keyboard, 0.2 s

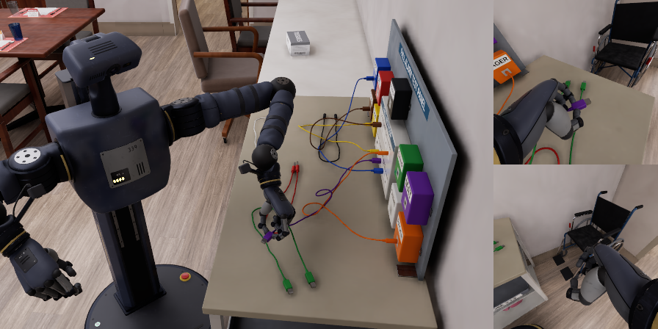R -378 716 624, 43 86 26, 52 0 -85, 14, tips 17 26 106, 17 67 108, 7 43 75, -10 40 66, -21 39 60. L 28 866 896, -32 88 -35, -73 0 68, 2, tips 19 -36 107, 18 -63 108, 6 -43 64, -10 -41 58, -21 -40 52. Base. Camera 941, -2 57 82, 100 4 0

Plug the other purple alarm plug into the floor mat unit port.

R> x1 L> r2 x2 middle 0 -1 -1
